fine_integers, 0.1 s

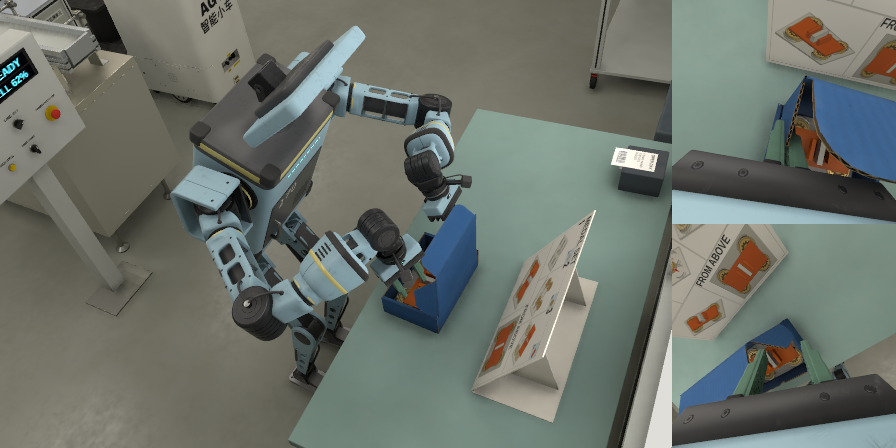R 550 -196 228, 23 14 -96, -44 -87 -23, 47. L 559 66 152, 44 0 -90, -1 -100 0, 2. Base. Camera 1001 -964 1423, -43 53 -73, 86 48 -16
54978,-19605,22823,-28495,7136,-2812,4670,55869,6562,15244,-30589,148,-7093,222,0,0,0

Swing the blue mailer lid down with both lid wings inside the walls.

58819,-19677,23709,-27240,7449,-425,5126,55879,6555,15349,-30524,231,-7093,32,3,2,-2
